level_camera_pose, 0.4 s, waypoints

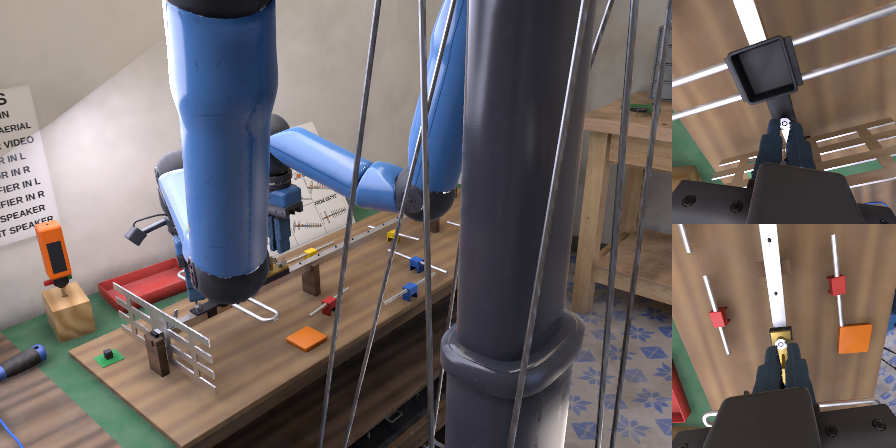R -133 511 1139, 0 100 0, 77 0 -64, 9. L -274 535 1002, 0 100 1, 30 1 -95, 9. Base. Camera 666, -2 38 92, 100 4 0
R467628535500600500577500436009 L432634500500600501530501405009 B500500500

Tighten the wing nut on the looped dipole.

R466628535500600500597500522009 L431634500500600500594500466010
